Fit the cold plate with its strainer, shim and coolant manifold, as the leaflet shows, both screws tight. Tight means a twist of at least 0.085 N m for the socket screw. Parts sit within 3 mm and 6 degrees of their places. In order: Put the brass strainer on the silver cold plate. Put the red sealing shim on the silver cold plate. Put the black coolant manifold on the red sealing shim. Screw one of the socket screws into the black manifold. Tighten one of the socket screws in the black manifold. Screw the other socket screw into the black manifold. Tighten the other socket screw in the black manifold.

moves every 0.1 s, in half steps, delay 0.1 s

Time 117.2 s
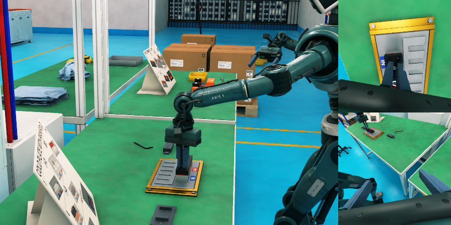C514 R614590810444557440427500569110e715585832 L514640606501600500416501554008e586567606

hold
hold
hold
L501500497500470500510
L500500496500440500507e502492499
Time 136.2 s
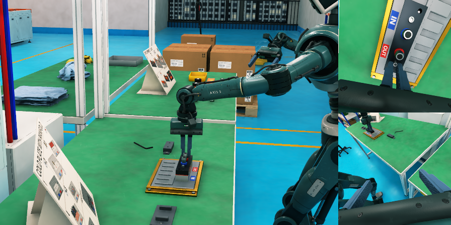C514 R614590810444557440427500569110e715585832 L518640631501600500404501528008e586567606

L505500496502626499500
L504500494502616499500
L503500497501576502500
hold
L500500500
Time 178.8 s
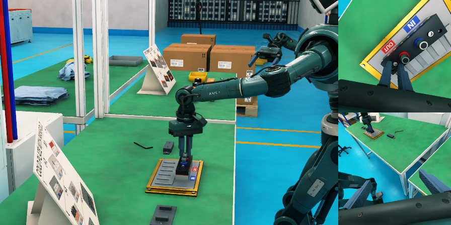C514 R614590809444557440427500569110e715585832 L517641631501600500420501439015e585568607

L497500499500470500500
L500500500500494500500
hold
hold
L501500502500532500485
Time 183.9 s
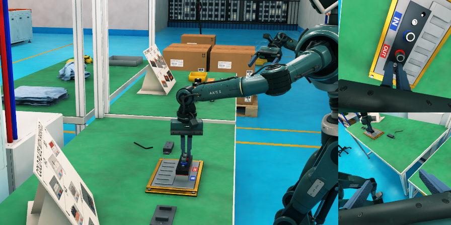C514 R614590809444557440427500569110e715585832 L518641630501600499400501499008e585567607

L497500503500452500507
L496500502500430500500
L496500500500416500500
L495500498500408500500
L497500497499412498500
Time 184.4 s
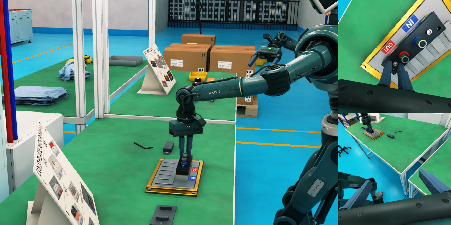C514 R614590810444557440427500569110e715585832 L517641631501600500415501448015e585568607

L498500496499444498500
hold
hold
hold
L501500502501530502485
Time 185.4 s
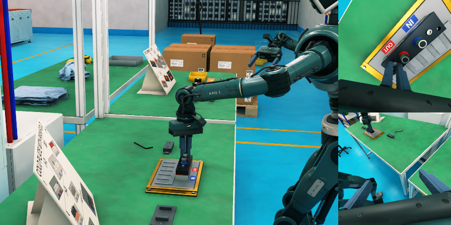C514 R614590810444557440427500569110e715585832 L517641631501600499403501477009e585568607

L497500499
hold
hold
L503500497500528500500
L505500496500550500500
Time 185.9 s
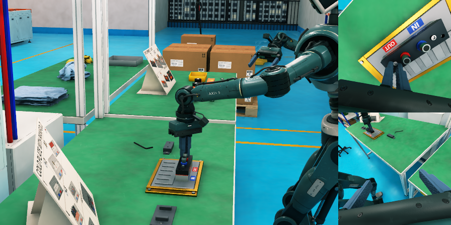C514 R614590810444557440427500569110e715585832 L517641631501600500414501449008e585568607

L504500494500542500500
hold
hold
hold
L500500496498516501500
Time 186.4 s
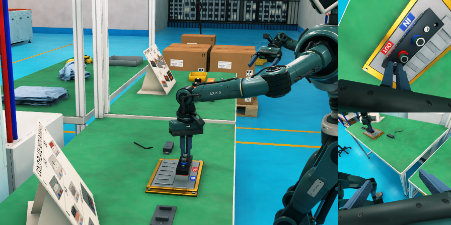C514 R614590810444557440427500569110e715585832 L517641631501600500404501471008e586568607

L503500497498534501500
L503500497500550500500
L503500497499558498500
L503500497500564500500
L501500497500566500500
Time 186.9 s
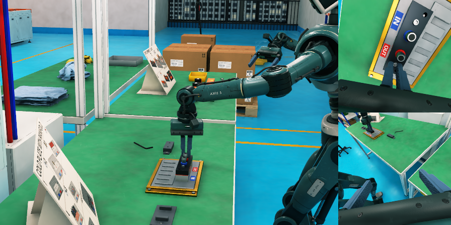C514 R614590810444557440427500569110e715585832 L518641630501600500400501508008e586568606

L502500499500564500500e499490498
L502500499498564501500
L502500499500566500500
L502500499500562500500
L502500499500540500500
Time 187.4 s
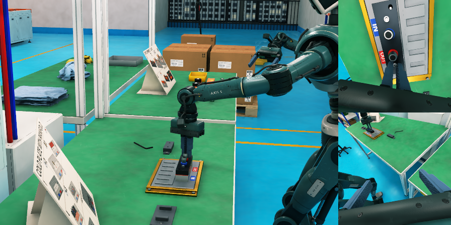C514 R614590810444557440427500569110e715585832 L518641630501600499421501561009e586567606

L502500499500516500500
hold
hold
L500500500500472500510
L498500501500440500506
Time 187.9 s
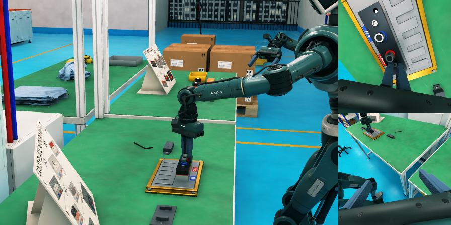C514 R614590810444557440427500569110e715585832 L518641630501600499428501569008e586567606

L496500502499410498500
L495500504500392500500
L496500502500382500500
L496500500500382500500
L496500500500382500500
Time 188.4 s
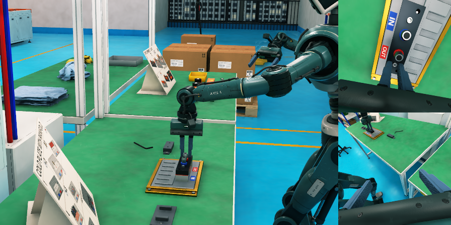C514 R614590810444557440427500569110e715585832 L518641630501600499401501488014e586568606

L496500500500388500500e495498504
L497500499500428500500
hold
hold
hold
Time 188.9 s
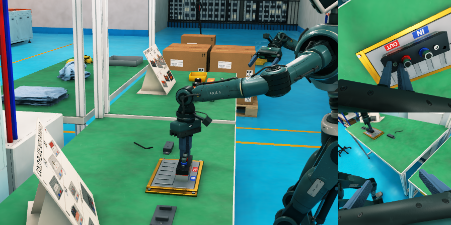C514 R614590810444557440427500569110e715585832 L517641630500600500428500431014e585568607

L500500500500514500485
L502500499500528500500
L502500499500540500500
L502500499500546500500
L502500499500532500500
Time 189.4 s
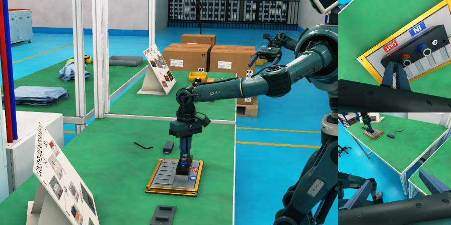C514 R614590810444557440427500569110e715585832 L517641630500600500415500448008e586568607

hold
hold
L500500500499518498500
L500500500499534498500
L502500499500550500500
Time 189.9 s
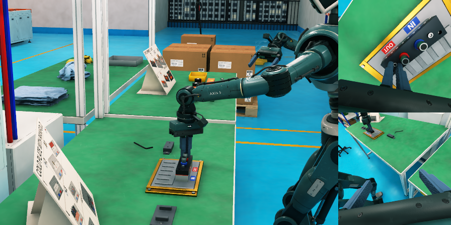C514 R614590810444557440427500569110e715585832 L517641630501600499407501464008e585568607

L502500499501560502500
L502500499500564500500
L503500501500564500500
L503500501500564500500
L503500501500564500500
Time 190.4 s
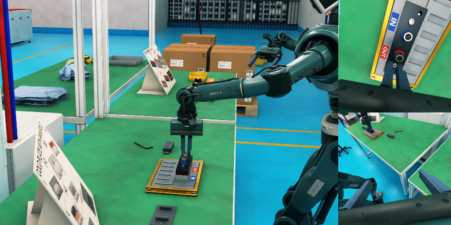C514 R614590810444557440427500569110e715585832 L518641630501600499401501517008e586568606

L502500499500566500500
L502500499500562500500
L502500499500540500500
L500500500500516500500
L500500500
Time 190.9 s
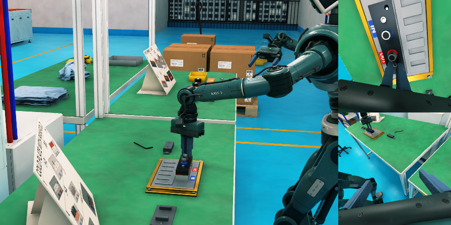C514 R614590810444557440427500569110e715585832 L518641630500600499419501559008e587568606

hold
L500500500500500500512
hold
hold
hold
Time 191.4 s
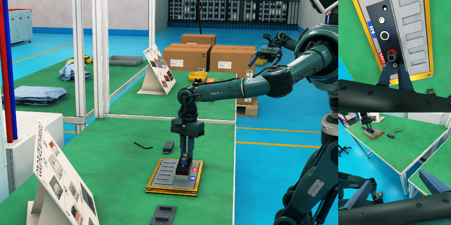C514 R614590810444557440427500569110e715585832 L518641630500600499419501559020e587568606

hold
hold
L500472500500500500540
L501442502500502500540e501478493
L501416508493506505540e509466485
L505414517487512510540
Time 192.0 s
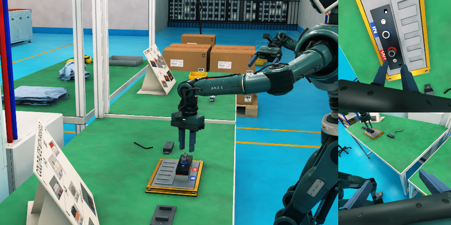C514 R614590809444557440427500569110e715585832 L518630631499600497421501561039e587564604

L505434528481516517500
L505458533478520520500
L507480536477522523500
L505488539478522525500
L506496541478522525500
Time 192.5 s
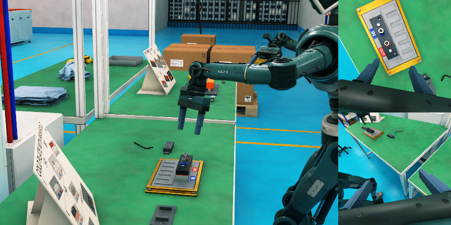C514 R614590810444557440427500569110e715585832 L520620639479596480432500574070e589561603

L507498543480522526500
L508502544480522526500
L509504546481522527500
L508506549484522529500
L508506551486522528500
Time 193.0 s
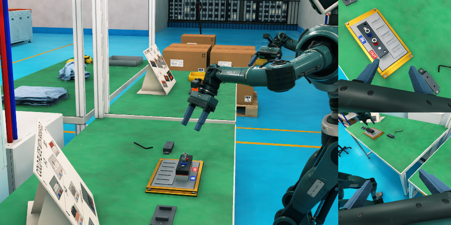C514 R614590810444557440427500569110e715585832 L522620651452583471448500586070e587564604

L510506554486522528500
L511508558486522530500
L513510566487522531500
L515510572489522531500
L516508569492516523500
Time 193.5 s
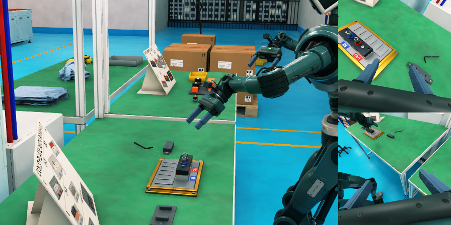C514 R614590810444557440427500569110e715585832 L525622667427563474467500594070e582571611

L513504557495510515500
L508502534
L503500512
L500500500
hold
hold
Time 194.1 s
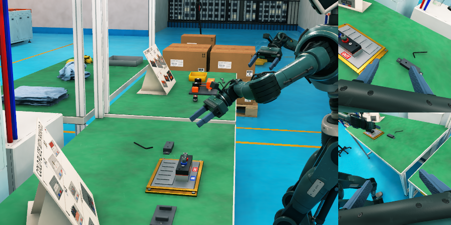C514 R614590810444557440427500569110e715585832 L526623675422557477471500596070e579575616

hold
L499500498
hold
hold
hold
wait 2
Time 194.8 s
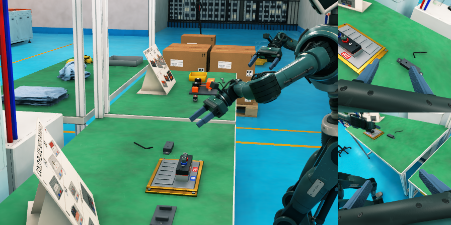C514 R614590810444557440427500569110e715585832 L526623675422557477471500596070e579575616

hold
hold
hold
hold
hold
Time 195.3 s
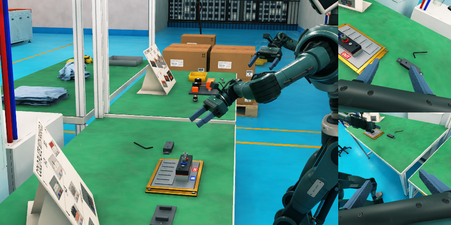C514 R614590810444557440427500569110e715585832 L526623675422557477471500596070e579575616

done
